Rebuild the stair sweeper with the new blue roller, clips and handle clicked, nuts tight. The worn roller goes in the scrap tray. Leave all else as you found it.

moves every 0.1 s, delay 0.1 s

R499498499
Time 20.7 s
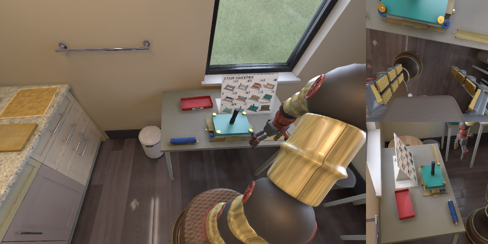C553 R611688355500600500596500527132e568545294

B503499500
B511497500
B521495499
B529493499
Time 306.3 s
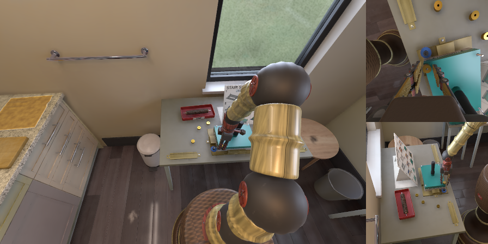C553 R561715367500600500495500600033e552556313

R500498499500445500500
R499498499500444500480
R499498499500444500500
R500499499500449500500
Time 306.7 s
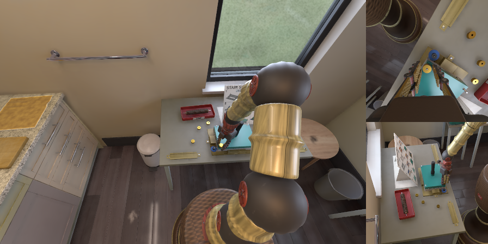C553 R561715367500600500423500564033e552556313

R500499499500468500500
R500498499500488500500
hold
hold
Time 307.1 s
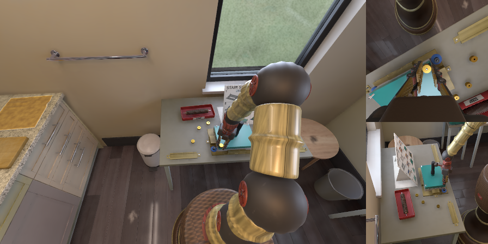C553 R561715367500600500408500539024e552556313

hold
hold
R500498499501522500500
R500498499501543500500
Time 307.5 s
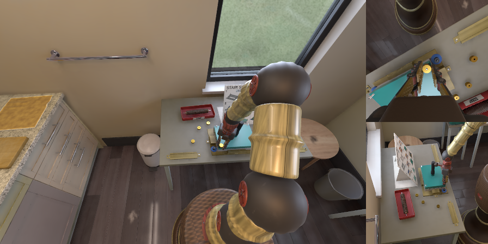C553 R561715367500600500414500550023e552556313

R500498499500551500500
R500498499500551500500
R500498499500551500500
R499498499500551500500
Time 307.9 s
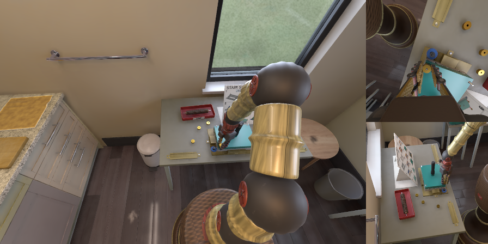C553 R561715367500600500472500596023e552556313

R499498499500551500500
R500498499500551500500
R500498498501551500500
R500498498501552500500
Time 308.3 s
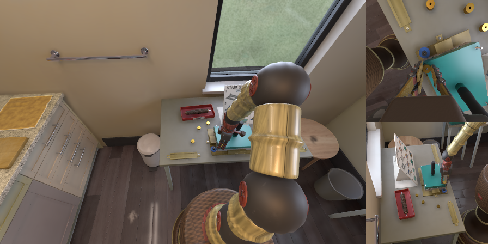C553 R561715367500600500546500589023e552556313

R500498499500552500500
R499498499500551500500
R499498499501551500500
R500498499501551500500
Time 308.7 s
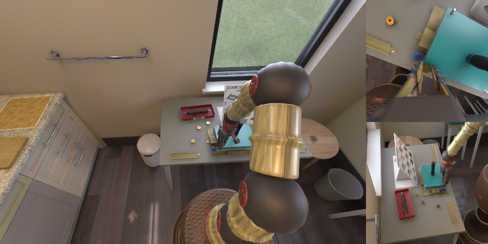C553 R561715367500600500595500531023e552556313

R500498499500551500500
R500498499500551500500
R500498499501552500500
R500498499501550500500
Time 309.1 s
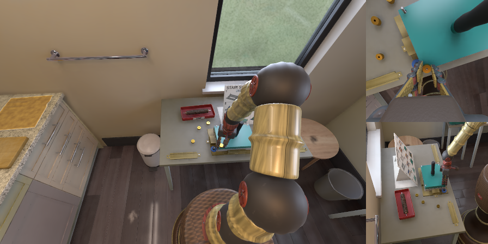C553 R561715367500600500590500457023e552556313

R500498500500542500500
R500498500500533500500
R500498499500530500500
R501498499501528500500
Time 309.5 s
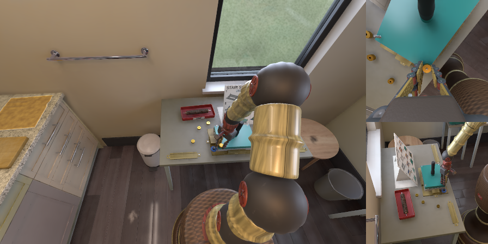C553 R561715367500600499555500417023e552556313

R501498499501522500500
R501498499500515500500
R500498499500493500500
R500498499500489500500
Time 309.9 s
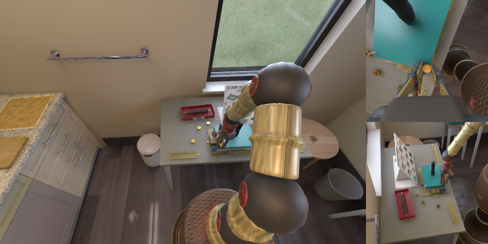C553 R561715367499600500542500409023e552556313

hold
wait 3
R500498499500499500512
hold
hold
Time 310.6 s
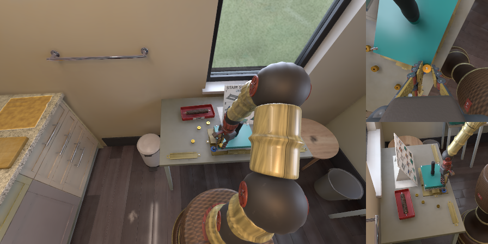C553 R561715367499600500545500411023e552556313

hold
R500499499
hold
hold
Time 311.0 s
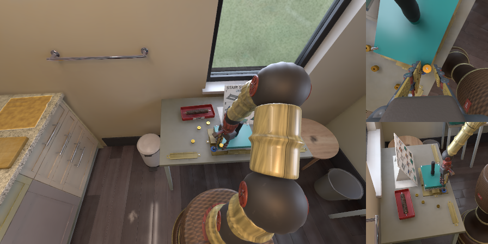C553 R561715367499600500546500411035e552556313

hold
R500493498
R499486499500499500507
R498480500501494499500
R495477500501488499500
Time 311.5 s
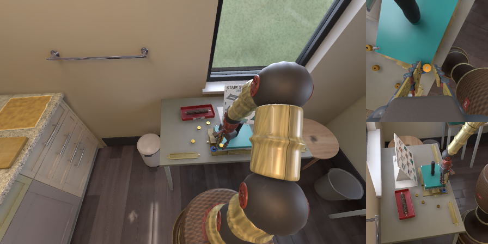C553 R560711367500600500548500412035e551553310

R485480504500484500500
R475485510500481500500
R468497513499480500500
R466507514500481500500
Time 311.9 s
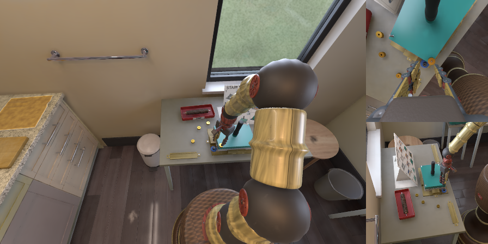C553 R553704371500600501568500427042e546551309

R467515513500481500500
R468516512500480501500
R468517511500480501500
R468517512501481501500
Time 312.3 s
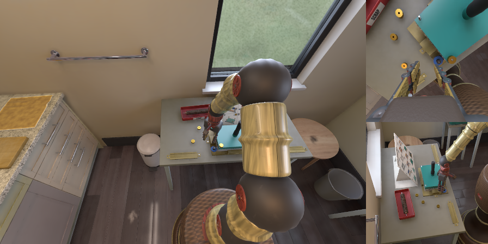C553 R539711376501600499586499450042e540557317

R468518513501481501500
R470517512501481501500
R474516511500481501500
R478515509500481500500
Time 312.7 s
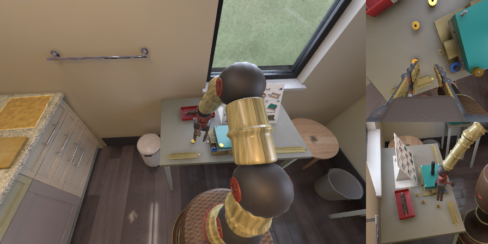C553 R525719382500600500597500477042e533563324

R483514506501481500500
R489512504501481501500
R495508502501480501500
R499506500500482501500
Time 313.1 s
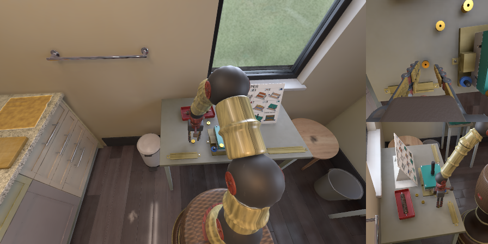C553 R519726384500600500600500506042e529568328

R500502499500489501500
hold
hold
hold
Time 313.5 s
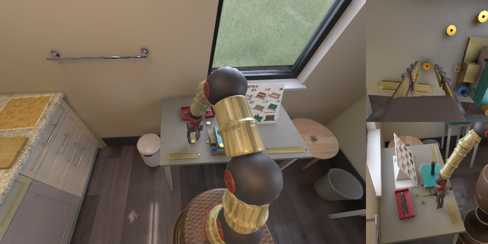C553 R518727384500600500598500519042e529569329

hold
R501499500
R502499500
hold
R501498499
hold
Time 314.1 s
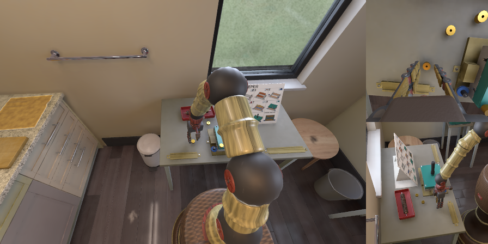C553 R519727385500600500598500519042e529569329

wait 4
R500506499
R500512499500500500474
R500514499
R500510500
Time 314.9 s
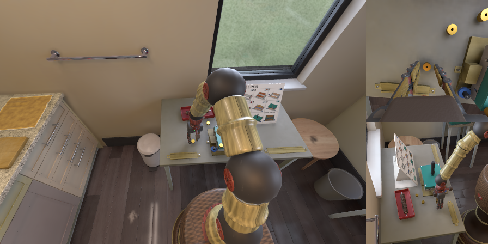C553 R518731385500600500598500519042e529572331

hold
R501500498
hold
hold
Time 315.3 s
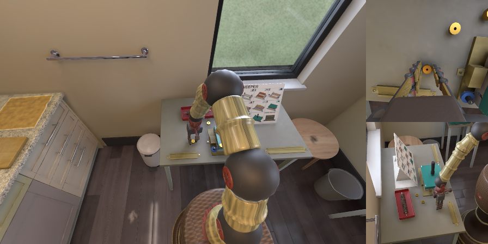C553 R518733384500600500598500519024e529573332

hold
hold
R501493500500496500500
R502488500500492500490
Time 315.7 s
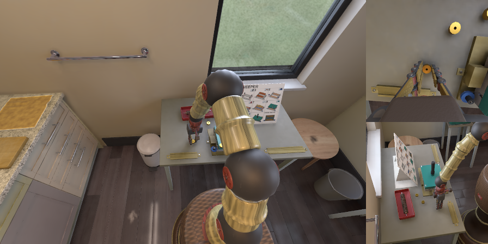C553 R518733384500600500598500520023e529572332

R508483503500487500500
R514480506500484500500
R520477510500482500500
R525477511500482500500
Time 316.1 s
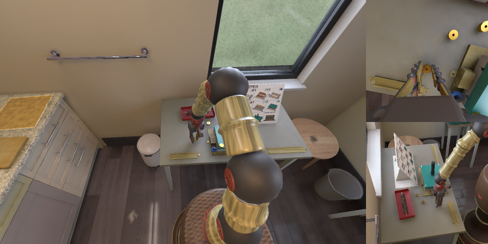C553 R522726387500600500592500539023e533568329

R527478513500482500500
R527479513500482499500
R527480513500482499500
R527480513500482500500
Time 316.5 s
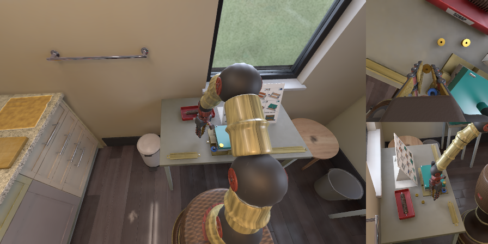C553 R533717392499600500578501563023e539564327

R527480513500482500500
R527479513501482499500
R526479513501482499500
R525481511500482499500
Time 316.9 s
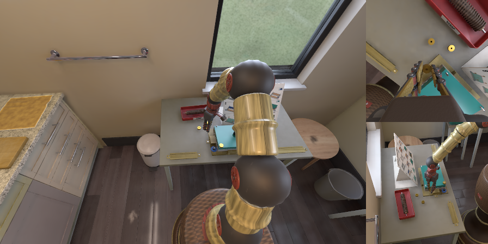C553 R545709398499600500558500582023e545562326

R522484511500482500500
R519488509500482500500
R516493507500482499500
R512495506500482499500
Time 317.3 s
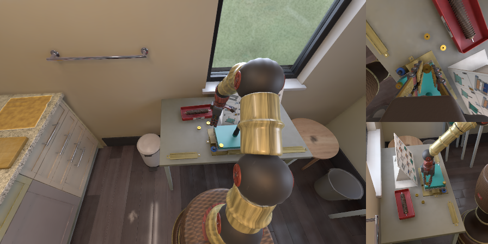C553 R554704403499600500534501594023e549562327

R507499503500482500500
R503502501501483500500
R501502499501490500500
hold
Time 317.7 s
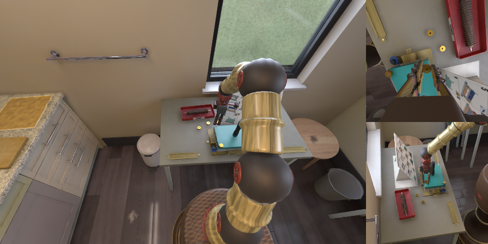C553 R557704405499600500509500600023e550563328

hold
hold
R499498499
hold
R498498499
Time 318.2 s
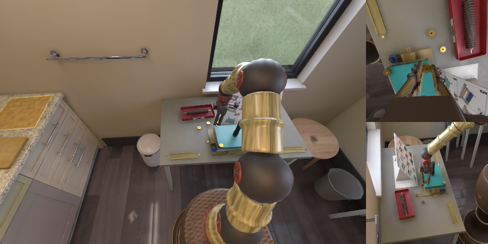C553 R557704405499600500508500600023e550563328

R498498499500499500500
hold
hold
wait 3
R500499498
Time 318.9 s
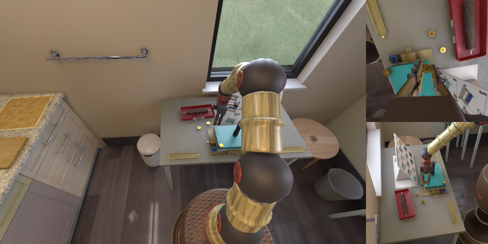C553 R557704405499600500507500600023e550563328

R500501499
R501503499
R502503499
R502503499
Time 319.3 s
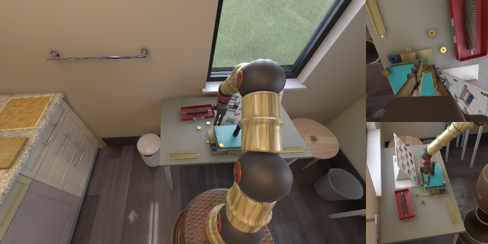C553 R557706405499600500507500600023e550564329

R502503499
R501503499
R501503499
R501504499
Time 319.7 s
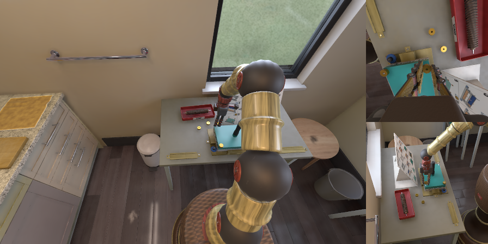C553 R558708405499600500507500600023e550565330

R500504499
R500504499
R500503499
R499503498
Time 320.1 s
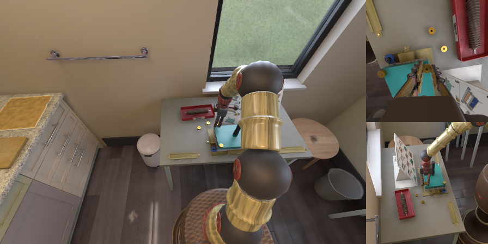C553 R558711405499600500507500600023e551566331

R499503498
R499504498
R500504499
R499504499
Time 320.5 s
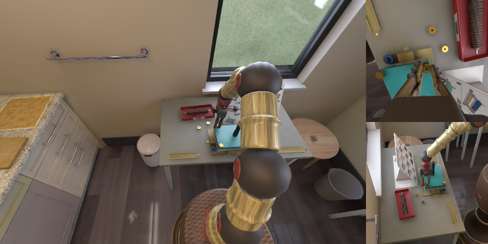C553 R558713405499600500507500600023e551567332

R499504499
R499504499
R499503499
R499498499
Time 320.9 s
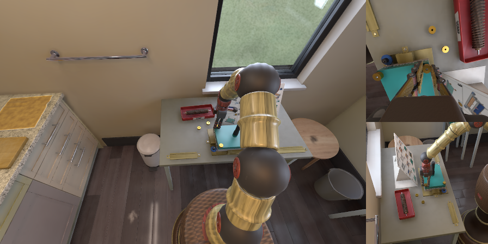C553 R558715405499600500507500600023e551569333

hold
hold
hold
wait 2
R500498499500517500500
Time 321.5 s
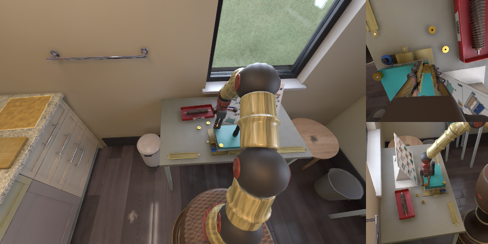C553 R558715405499600500507500600023e551569333

R500499499500534500500
R499499499500544500500
R499499499500549500500
R499499499500551500500
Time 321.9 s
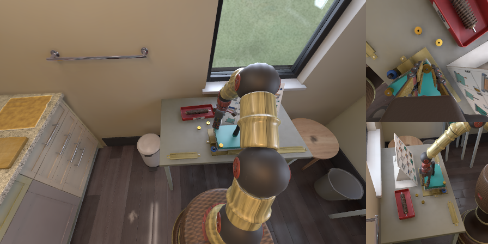C553 R558715405500600500563500578023e551569333

R499499499500551500500
R499499499500551500500
R499499499500551500500
R499499499500551500500
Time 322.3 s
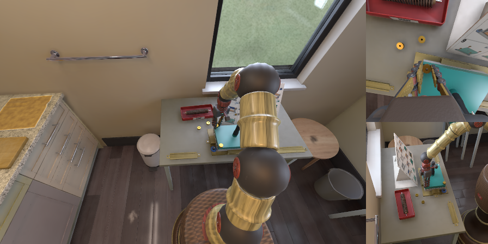C553 R558715405500600500599500512023e551569333

R499499499500551500500
R499499499500551500500
R498499499501551500500
R498499499501551500500
